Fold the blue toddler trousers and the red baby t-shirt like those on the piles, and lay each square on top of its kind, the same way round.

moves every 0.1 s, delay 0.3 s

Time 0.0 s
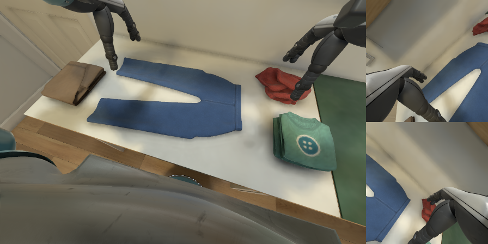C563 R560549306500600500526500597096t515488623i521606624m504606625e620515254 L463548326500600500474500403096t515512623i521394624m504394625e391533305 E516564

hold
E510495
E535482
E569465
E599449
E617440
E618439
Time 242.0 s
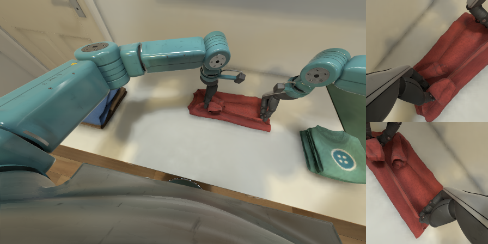C561 R580605314498586450504550586000t515539625i521546624m507548626e622529261 L524604328486588454474452416000t515462625i521448626m507449625e451551317 E512562

R500500502
R501500505 L501500501
R501500507 L501500502
R502500507 L500500503
R502500506 L500500502
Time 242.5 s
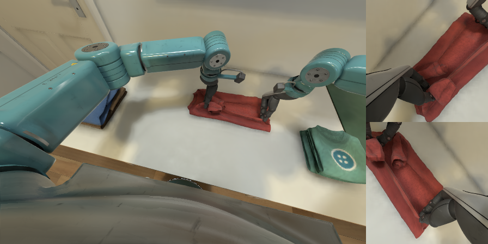C561 R580605314498586450504550586000t515539625i521546624m507548626e622529261 L524604328486587454474451417000t515462625i521448626m507449625e451551317 E512562

R502500506 L500500502
hold
hold
hold
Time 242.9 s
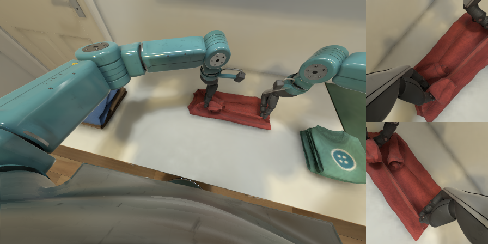C561 R580605317498586450504550586000t515539625i522546624m507548626e621529263 L524604329486587453474451417000t515462625i521448626m507449625e452551317 E512562

R500500500501500500500t504531485i497484492m498491494 Lt503467485i498519491m498510495
R500500501t502512494i499500498m498504498 L500499500501500500500t501487494i499503497m498497498
R500499501501500500500t501488499i500520502m499523502 Lt500512499i500484500m498481501
R500499501502500500500t502480500i500525501m500526501 L500499500501500500500t500521500i500479500m500477500
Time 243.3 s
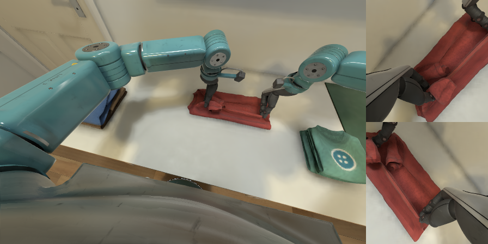C561 R581605318498586450504550586000t515539625i522546624m506548626e620529263 L524604330486587454474451417000t515462625i521448626m506449625e452551317 E512562

R500499501t501475501i499526500m501520500 L500500501502500500500t500524500i500478500m500480500
R500499501502500500500t500486501i500514500 L500499501502500499500t500513500i500489500m500490500
R500499502503500500500i500505500 L501499501502500499500t500503500i500497500m500497500
R500499502504500499500t500499500 L501499501503500499500
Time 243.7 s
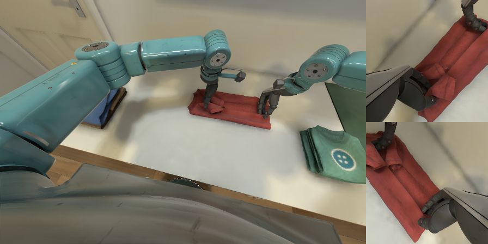C561 R581604318498588452504548587026t516527624i521567626m503570626e621529263 L524604330486588455474453416029t515475625i521431626m504430626e452550317 E512562

R500498502505500499500 L501499501504500499500t500499500
R500498502506500500500 L500498502505500498500
R501498504507500500500e504497493 L501498502506500498500
R501498504509500500500e503497494 L503498502507500498500
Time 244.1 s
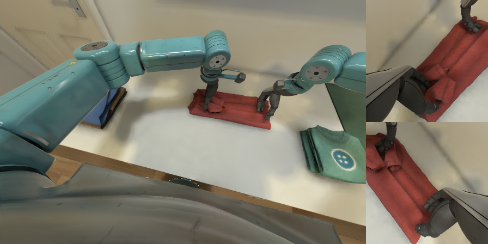C561 R581604319498589455504545589043t515518625i521576626m504576625e621529262 L524603330487590458473456414042t515482625i521424626m504424625e451550318 E512562

R500498505512500499500 L504497503509501497500
R500498505514500499500 L505497504511500496500
R500497506515500499500 L506498505513500496500
R501497507515500500500 L507498506514500496500e498496501
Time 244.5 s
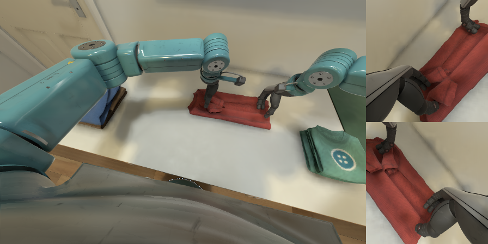C561 R581603321499594467504533594042t515518624i521575626m504576625e623528259 L525603332490594467472466410042t515481624i521425626m504424625e450550318 E512562

R501498508515500500500 L507498507515500495500
R502498509515500499500 L508497508515501495500
R501498509515499499500 L509498508515502495500
R502498509514498500500 L509498509515502495500
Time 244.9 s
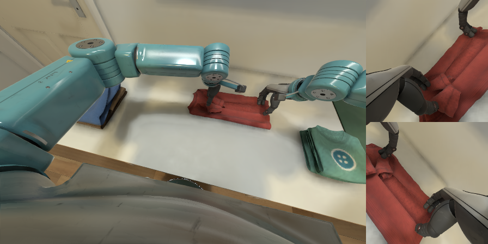C561 R581602325499599488504512599042t515518624i521575626m504576625e626530254 L528602335495599486470485406042t515481624i521425626m504424625e449549318 E512562

R502498508510497500500 L506498507511502496500
R501497507506497500500 L504497506506502498500
R501494505502497500500 L501495505503503499500
R502492504501496500500 L499492504501504499500
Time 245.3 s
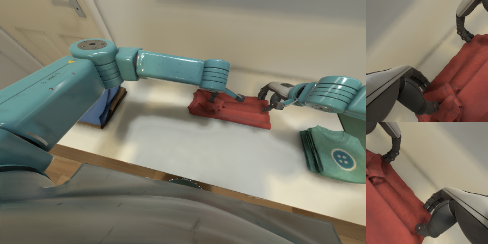C561 R582602329500600509502491600042t515518624i521575626m504576625e628533249 L532601339502600508468508406042t515481624i521425626m504424625e449550318 E512562

R502490503500495500500 L497490503500504500500
R502490502499495500500 L497489502499504500500
R502489502499496500500 L497489502499504500500
R502489502500496500500 L497489502500504500500e493490502
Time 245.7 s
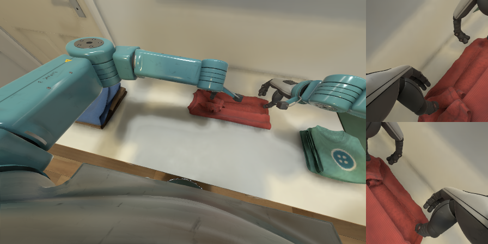C561 R582599332499599512497488599042t515518624i521575626m504576625e629533248 L532598341505599512464512408042t515481624i521425626m504424625e448549318 E512562

R502489501500496500500 L497490502500504500500
R502491500499496500500 L496492502499504501500
R501492501499496500500e500492499 L496492501499503501500
R501493501500497500500 L497493501499502500500
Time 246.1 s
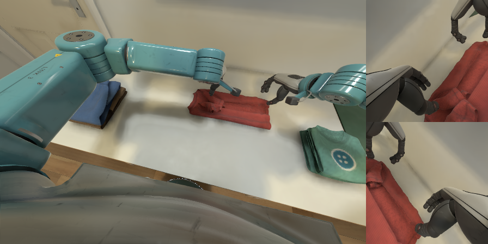C561 R583594332499599511491488599042t515518624i521575626m504576625e629531247 L531593342505599511458512410042t515481624i521425626m504424625e445546319 E512562

R500496500500498500500 L498496501
L499499500500501500500
R500500500 L500500500
hold
